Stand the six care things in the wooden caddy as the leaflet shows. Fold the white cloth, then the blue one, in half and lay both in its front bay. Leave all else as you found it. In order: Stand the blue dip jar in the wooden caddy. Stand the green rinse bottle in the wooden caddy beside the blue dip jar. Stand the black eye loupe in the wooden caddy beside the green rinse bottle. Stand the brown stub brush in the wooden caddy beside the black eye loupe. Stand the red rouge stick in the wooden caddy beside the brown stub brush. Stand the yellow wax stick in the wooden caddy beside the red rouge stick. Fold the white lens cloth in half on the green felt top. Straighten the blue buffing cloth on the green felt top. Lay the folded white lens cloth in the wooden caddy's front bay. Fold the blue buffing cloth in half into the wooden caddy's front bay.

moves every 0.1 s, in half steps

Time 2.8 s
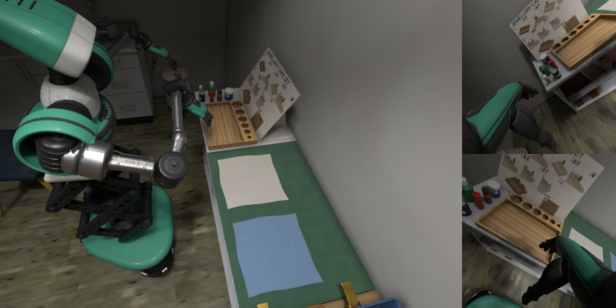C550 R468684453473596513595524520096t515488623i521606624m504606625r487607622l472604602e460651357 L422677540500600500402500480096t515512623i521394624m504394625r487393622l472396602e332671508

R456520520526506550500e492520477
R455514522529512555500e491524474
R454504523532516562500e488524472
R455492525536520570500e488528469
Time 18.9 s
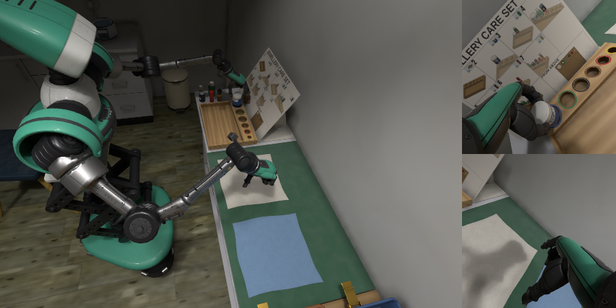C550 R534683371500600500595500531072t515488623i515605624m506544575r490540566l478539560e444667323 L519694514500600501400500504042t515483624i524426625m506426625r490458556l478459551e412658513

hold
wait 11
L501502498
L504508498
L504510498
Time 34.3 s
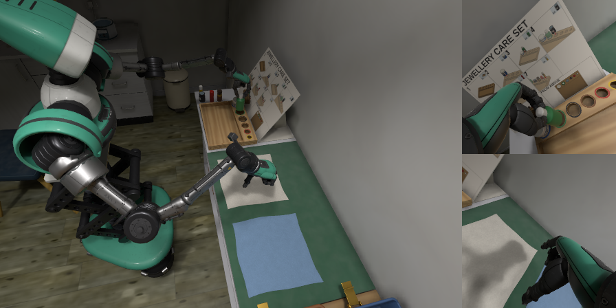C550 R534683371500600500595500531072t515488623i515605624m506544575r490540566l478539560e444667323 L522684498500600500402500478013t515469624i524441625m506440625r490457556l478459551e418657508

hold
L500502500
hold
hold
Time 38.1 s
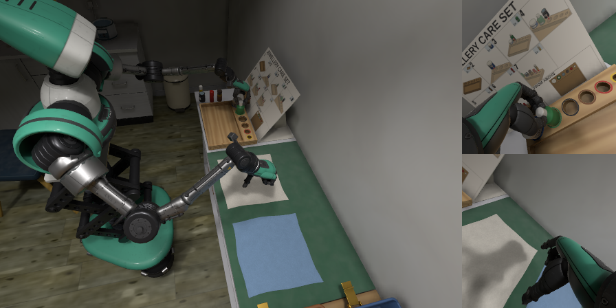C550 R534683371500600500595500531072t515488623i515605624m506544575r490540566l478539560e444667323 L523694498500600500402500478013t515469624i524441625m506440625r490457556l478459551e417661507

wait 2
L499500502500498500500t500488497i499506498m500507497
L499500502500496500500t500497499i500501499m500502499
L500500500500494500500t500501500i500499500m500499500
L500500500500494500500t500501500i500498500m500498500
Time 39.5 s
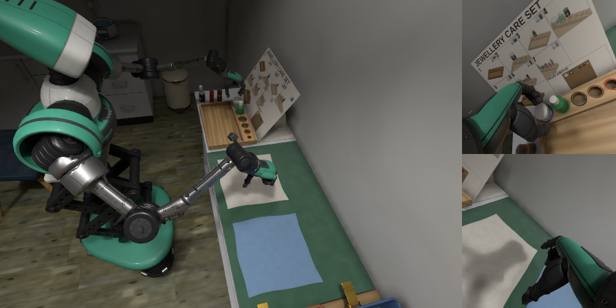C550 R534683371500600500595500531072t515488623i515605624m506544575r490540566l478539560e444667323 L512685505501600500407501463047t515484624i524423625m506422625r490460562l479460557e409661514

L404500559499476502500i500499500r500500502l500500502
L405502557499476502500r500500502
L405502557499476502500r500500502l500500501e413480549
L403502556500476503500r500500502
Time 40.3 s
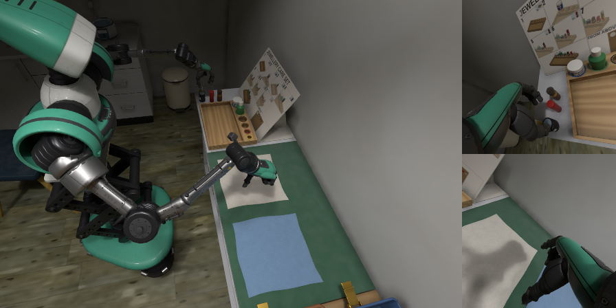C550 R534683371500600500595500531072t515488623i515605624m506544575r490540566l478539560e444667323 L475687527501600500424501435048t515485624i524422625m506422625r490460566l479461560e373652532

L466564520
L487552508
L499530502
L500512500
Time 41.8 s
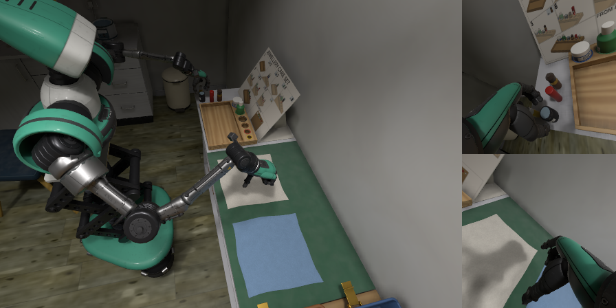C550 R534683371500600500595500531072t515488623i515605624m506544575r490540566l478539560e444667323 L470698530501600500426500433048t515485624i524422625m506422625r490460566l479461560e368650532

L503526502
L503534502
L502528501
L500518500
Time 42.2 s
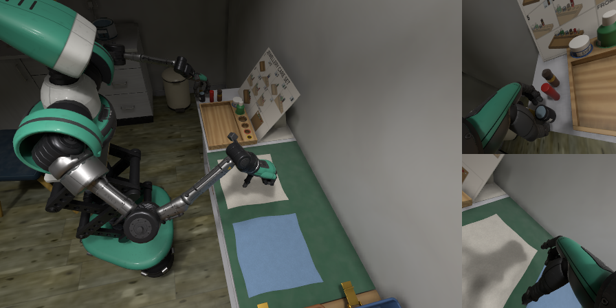C550 R534683371500600500595500531072t515488623i515605624m506544575r490540566l478539560e444667323 L471704530500600500426500433048t515485624i524422625m506422625r490460566l479461560e368653531

hold
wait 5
Lt500497500i500503500m500503500
Lt500495500i500505500m500505500
Lm500505500
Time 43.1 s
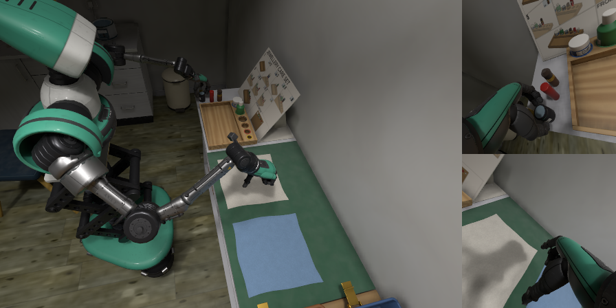C550 R534683371500600500595500531072t515488623i515605624m506544575r490540566l478539560e444667323 L471704530500600500426500433041t515482624i524425625m506425625r490460566l479461560e368653531

Lt500496500i500505500m500505500
Lt500496500i500504500m500505500
Li500504500m500505500
Lt500496500i500504500m500505500
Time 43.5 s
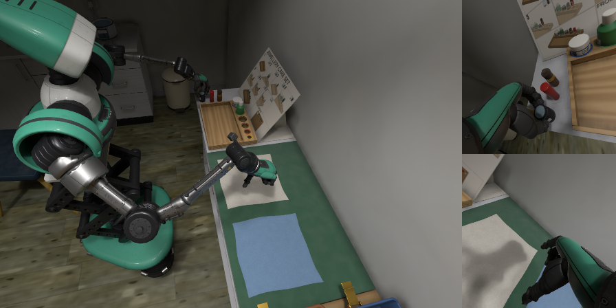C550 R534683371500600500595500531072t515488623i515605624m506544575r490540566l478539560e444667323 L471704530500600500426500433032t515477624i524430625m506431625r490460566l479461560e368653531

Lt500496500i500504500m500505500
Lt500496500i500504500m500505500
Lt500501500i500504500m500500499
Li500505500m500499500
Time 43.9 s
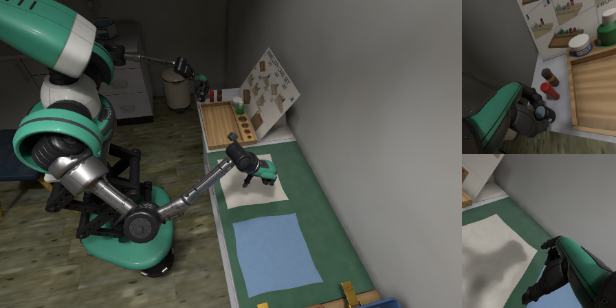C550 R534683371500600500595500531072t515488623i515605624m506544575r490540566l478539560e444667323 L471704530500600500426500433029t515477625i524434625m506433625r490460566l479461560e368653531

Lt500493499i499501500m500503499
Lt501484497i499504499m500508498r500500497l500500498
Lt502482496i499504498l501500497
L500496500t501487497r500500497
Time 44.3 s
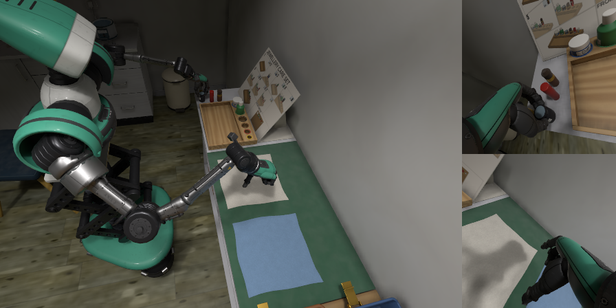C550 R534683371500600500595500531072t515488623i515605624m506544575r490540566l478539560e444667323 L471705530500600500426500433025t515474624i524434625m507434625r490460563l479461557e368653531

L500478500t501487496i499506498r500500497l501499497
L500454500m499508497r500500497
L499424502t501486496l500500498
L501404498r500500497l500500498e509468511
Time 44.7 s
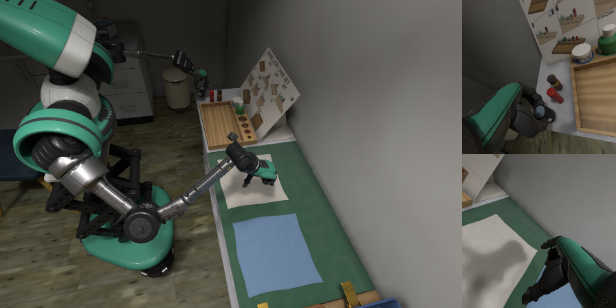C550 R534683371500600500595500531072t515488623i515605624m506544575r490540566l478539560e444667323 L471694530501600500426501433025t515474624i524434625m506434625r490460560l479460555e368651532

L510394490500506500500t501485496i499507498m500509497l500500498
L524402480502514501500t501484496i499508498r500499497l500499498
L545432461499526502500t501482496m500510497l500499498
L562464448499534502500i499508498
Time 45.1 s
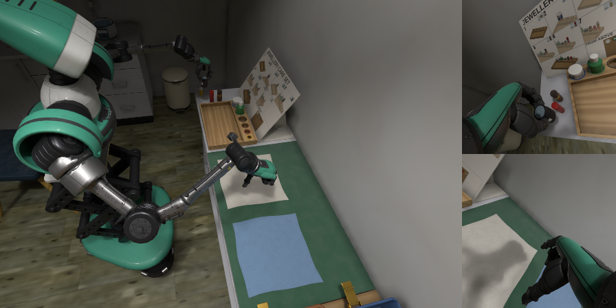C550 R534683371500600500595500531072t515488623i515605624m506544575r490540566l478539560e444667323 L477677525500600500418500442025t515474624i524434625m506434625r490459557l478459552e375650532

L570488440500540500500t501481495m499510496r499499499l500499498
L571494438501540498500i499509498
L570498437501540498500r500499499
L569498438501540498500r500498499
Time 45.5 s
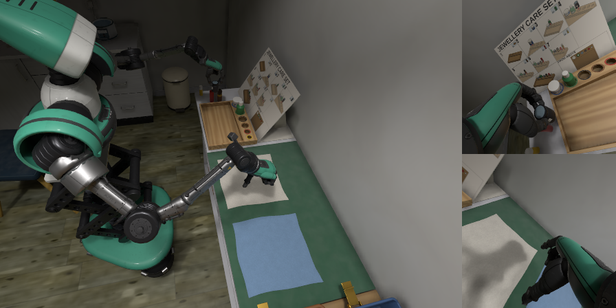C550 R534683371500600500595500531072t515488623i515605624m506544575r490540566l478539560e444667323 L492676512500600500406500467024t515474624i524434625m506435625r490458556l478458551e390656527

L570500440498540499500
L570500440498538499500
L570498440500538497500
L570498440501540498500
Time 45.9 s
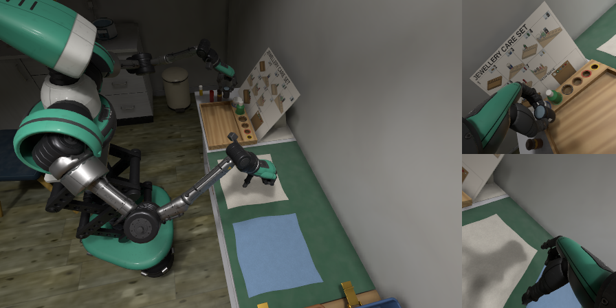C550 R534683371500600500595500531072t515488623i515605624m506544575r490540566l478539560e444667323 L506676500500600500400500494024t515474624i524434625m506435625r490457556l478458551e404658519

L569498441501540498500
L569502441498538499500
L569512441500538497500
L565528443500536497500
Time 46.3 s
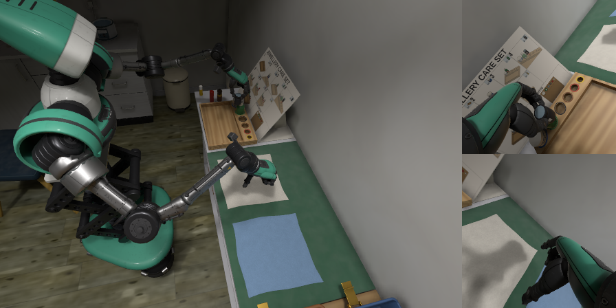C550 R534683371500600500595500531072t515488623i515605624m506544575r490540566l478539560e444667323 L520678489500600500402500521024t515474624i524434625m506435625r490457556l478458551e417656510

L547558458500526497500
L528580478498514499500
L510580493498506499500
L503560500
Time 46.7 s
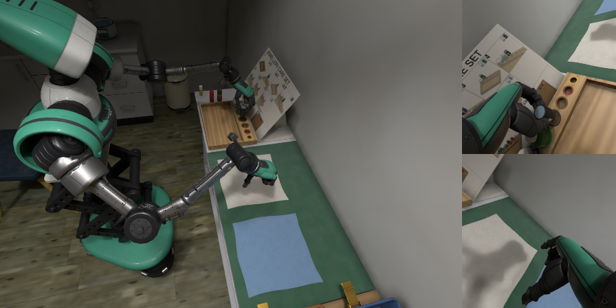C550 R534683371500600500595500531072t515488623i515605624m506544575r490540566l478539560e444667323 L525692484500600500405500531024t515474624i524434625m506435625r490457556l478458551e422659503

L499532502
L499512502
hold
hold
Lt500481494
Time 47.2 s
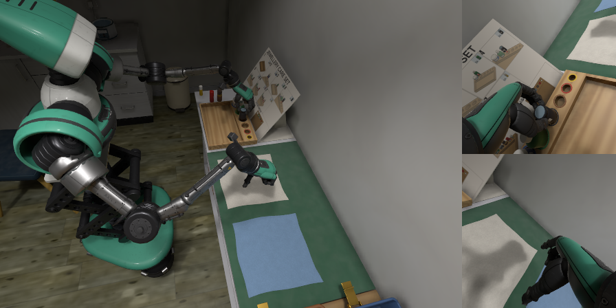C550 R534683371500600500595500531072t515488623i515605624m506544575r490540566l478539560e444667323 L525695484500600500405500531024t515474624i524434625m506435625r490457556l478458551e421660503

hold
hold
hold
hold
hold
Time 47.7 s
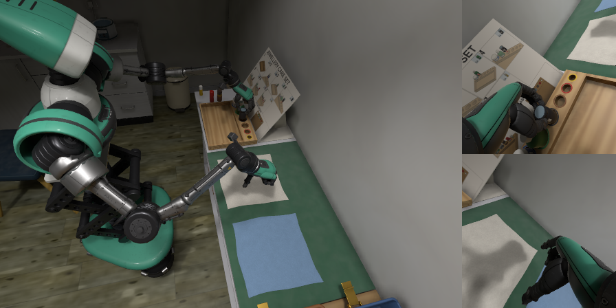C550 R534683371500600500595500531072t515488623i515605624m506544575r490540566l478539560e444667323 L525695484500600500405500530024t514474624i524434625m506434625r490457556l478458551e421660503

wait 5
L498502499
L500506500501500498500
L500510500500500497500
L500512500500500497500
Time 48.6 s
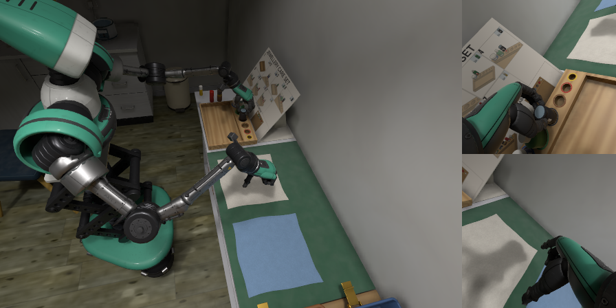C550 R534683371500600500595500531072t515488623i515605624m506544575r490540566l478539560e444667323 L525696484501600499405502530024t514474624i524434625m506434625r490457556l478458551e420661503

L500512500
L500512500
L500512500
L500512500
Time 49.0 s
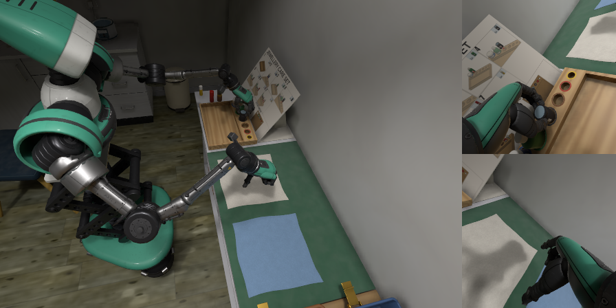C550 R534683371500600500595500531072t515488623i515605624m506544575r490540566l478539560e444667323 L525699484502600500405502530024t514474624i524434625m506434625r490457556l478458551e420662502

L500510500
L498510499
L498510499
L500512500
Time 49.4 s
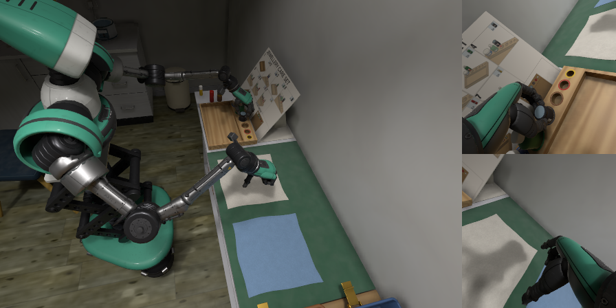C550 R534683371500600500595500531072t515488623i515605624m506544575r490540566l478539560e444667323 L525701484502600500405502530024t514474624i524434625m506434625r490457556l478458551e420663502

L500512500
L500512500t502482495i498509497
L499510502
L499512502
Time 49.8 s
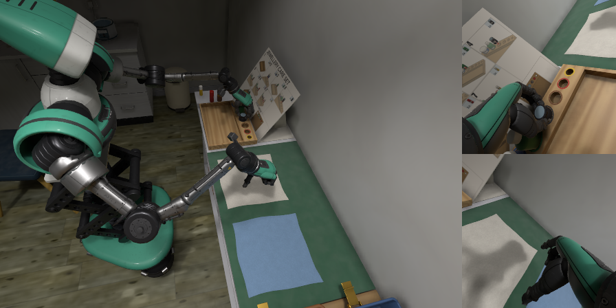C550 R534683371500600500595500531072t515488623i515605624m506544575r490540566l478539560e444667323 L526703484502600500405502531024t515474624i523435625m506435625r490457556l478458551e420663502

hold
L500500500500500500500
hold
hold
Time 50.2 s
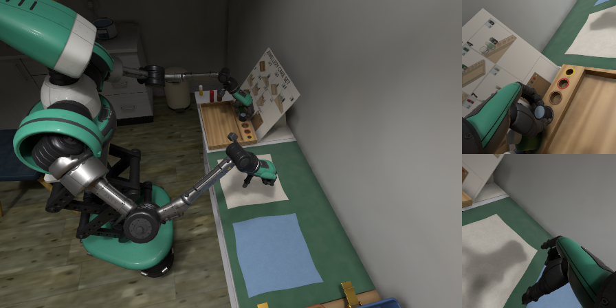C550 R534683371500600500595500531072t515488623i515605624m506544575r490540566l478539560e444667323 L526703484502600500405502531024t515474624i523435625m505435625r490457556l478458551e419664502

L499500502
hold
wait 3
L498500499500502500500t500484496i499507498m500508497
L498500499500504500500t500493499i500503499m500504499
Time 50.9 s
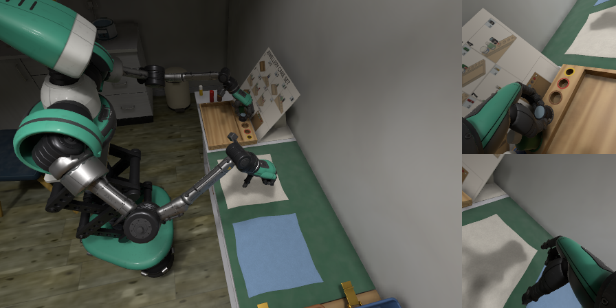C550 R534683371500600500595500531072t515488623i515605624m506544575r490540566l478539560e444667323 L525703484502600500405502531024t515474624i523434625m505435625r490457556l478458551e419664502

L499500502500506500500t500501500i500499500m500499500
Li500499500
L500500500500506500500t500502500i500498500m500498500
L501500498500506500500t500502500i500498500m500498500
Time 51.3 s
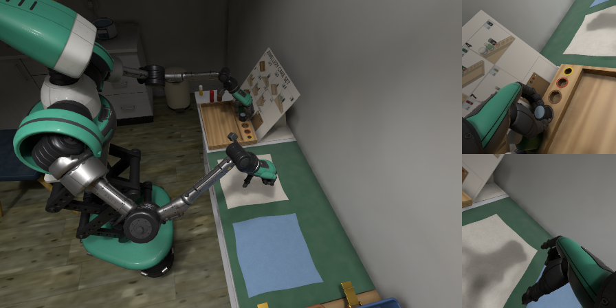C550 R534683371500600500595500531072t515488623i515605624m506544575r490540566l478539560e444667323 L525703484502600500406502534028t514476624i523433625m505433625r490457556l478458551e420663502

L500498500500506500500t500504500i500496500m500495500
L500494500500504500500t500508500i500492500m500491500r500501502l500501501
L500478500t501506500i500492500r500502506l500502505
L499456502m501495500r500502504l500502504
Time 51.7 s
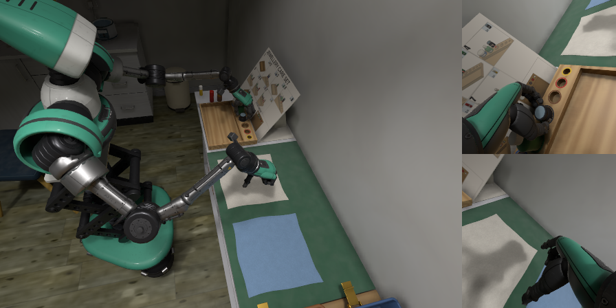C550 R534683371500600500595500531072t515488623i515605624m506544575r490540566l478539560e444667323 L525702484502600500407502537042t514483624i523425625m506425625r490458558l478459552e420663502

L492430511r500502507l501501506
L481420526
L467436550r500501505l501500504
L453462572500502503500r500500502
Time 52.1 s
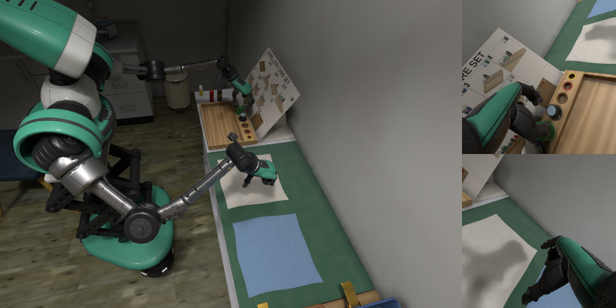C550 R534683371500600500595500531072t515488623i515605624m506544575r490540566l478539560e444667323 L522688489502600500407502537045t515484624i523423625m506423625r490460565l479461558e419659507

L444486585
L442496589
L443500590
L443500590
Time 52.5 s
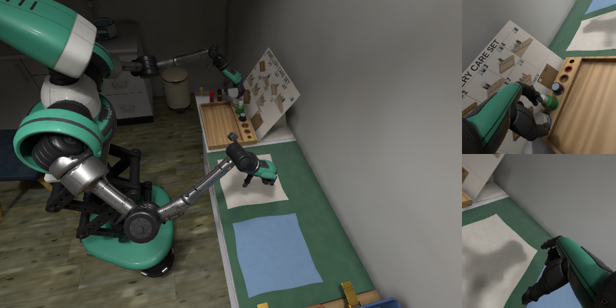C550 R534683371500600500595500531072t515488623i515605624m506544575r490540566l478539560e444667323 L511686507502600500407502538045t515484624i523423625m506423625r490460566l479461559e408659516

L442500589500500503500
L443502587
L447508585
L453518577e457488526
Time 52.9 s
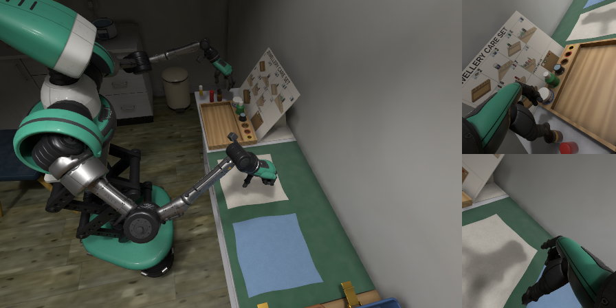C550 R534683371500600500595500531072t515488623i515605624m506544575r490540566l478539560e444667323 L499687524501600500407501538045t515484624i523423625m506423625r490460566l479461559e398658523

L464528553e468494517
L479532529e483502507
L493524510499502502500
hold
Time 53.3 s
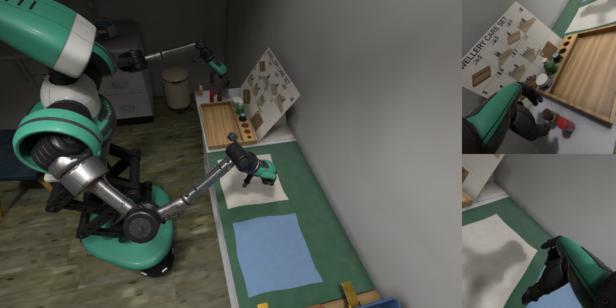C550 R534683371500600500595500531072t515488623i515605624m506544575r490540566l478539560e444667323 L494692532500600500408500538045t515484624i523423625m506423625r490460566l479461559e393658525

L501500498
hold
hold
hold
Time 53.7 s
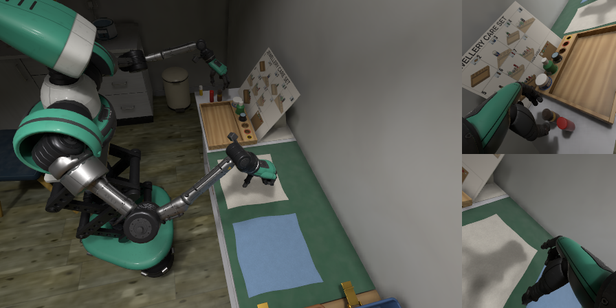C550 R534683371500600500595500531072t515488623i515605624m506544575r490540566l478539560e444667323 L494692532500600500408500539045t515484624i523423625m506423625r490460566l479461559e393658525

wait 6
L502512501t500497500i501502500m500502500
L502526501t500495500i500501500
L502538501t500498500i500501500
L500538500t500495500i500502500m500502500
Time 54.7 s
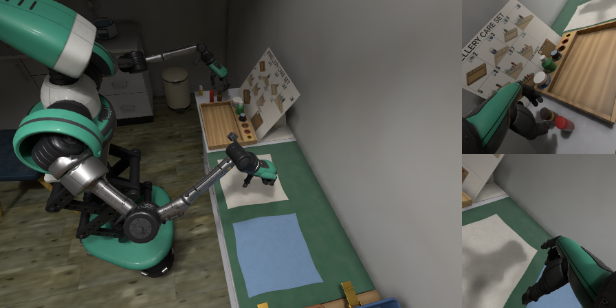C550 R534683371500600500595500531072t515488623i515605624m506544575r490540566l478539560e444667323 L495697532500600500408500539041t515480624i523424625m506425625r490460566l479461559e394659524

L500534500t500489498i500506500m500506499r500499498l500500498
L498528499t500499500i500501500m500501500r500500501l500500501
L498518499t500504500m500499500r500500501
Ll500500501
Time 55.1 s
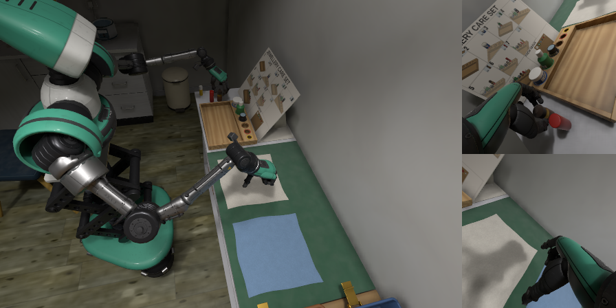C550 R534683371500600500595500531072t515488623i515605624m506544575r490540566l478539560e444667323 L494703532500600500408500539035t515477624i523427625m506427625r490460566l479461559e393661523

hold
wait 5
Lt500497500i500502500m500503500
Lt500495500i500504500m500504500
Lm500504500
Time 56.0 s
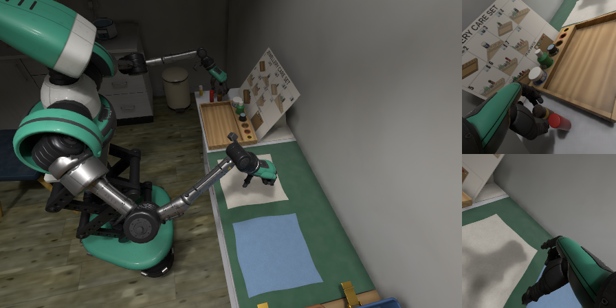C550 R534683371500600500595500531072t515488623i515605624m506544575r490540566l478539560e444667323 L494703532500600500408500539036t515479624i523427625m506428625r490460566l478461559e393661523

Lt500496500i500504500m500504500
Lt500497500i500504500m500504500
Lt500497500i500504500m500504500
Lt500497500i500504500m500504500
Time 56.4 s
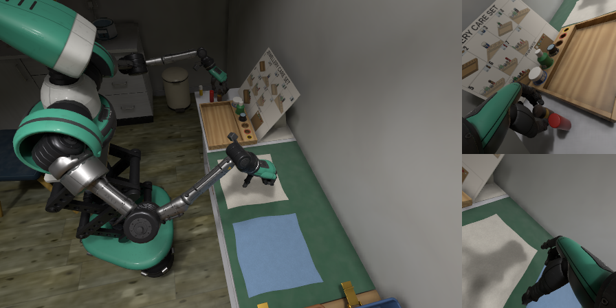C550 R534683371500600500595500531072t515488623i515605624m506544575r490540566l478539560e444667323 L494703532500600500408500539027t515474624i523432625m506433625r490460566l478461559e393661523

Lt500497500i500504500m500504500
Lt499497500i500504500m500505500
L500500500t499499500i500504500m500499500
Lt499501500i500504500m500499500
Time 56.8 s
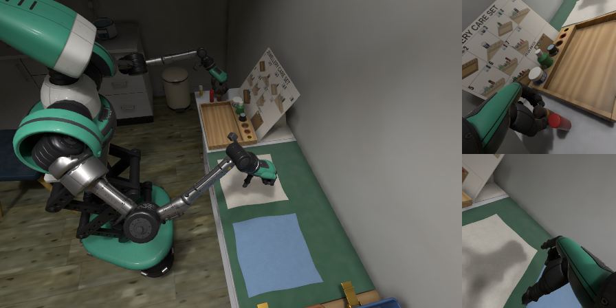C550 R534683371500600500595500531072t515488623i515605624m506544575r490540566l478539560e444667323 L494703532500600500408500539022t515473624i524437625m506436626r490460566l478461559e393661523

Lt500501500i500504500
Lt501494499i500501499m500504499r500500499
Lt502486497i499503499m500507498r500500497l500500498
L500494500t501488497i499501499m500506498l501500497
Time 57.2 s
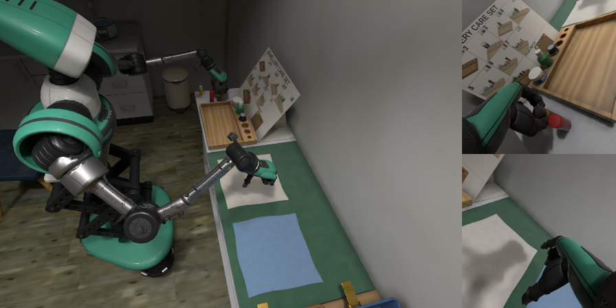C550 R534683371500600500595500531072t515488623i515605624m506544575r490540566l478539560e444667323 L494703532500600500408500539020t515472624i524438625m507436625r490460565l478461559e393661523

L500476500i499504499r500500497
L500450500t501489497i499505498m499506498r500500497l501499498
L499420502t501488497i499507498m499507498r500500497l501500498
L500400497500498500500m499507497r500500497l500500498
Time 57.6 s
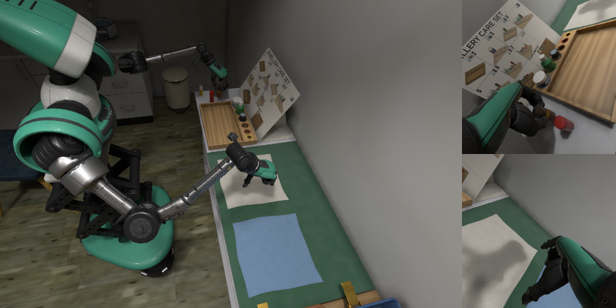C550 R534683371500600500595500531072t515488623i515605624m506544575r490540566l478539560e444667323 L495694532500600500408500539019t515471624i523438625m506436625r490460562l479460556e394659524

L508392481502496501500r500500497l500500498
L520404458502494501500i499505498l500500498
L538436429500492500500m500506498r500499497l500499498
L549470407500490500500
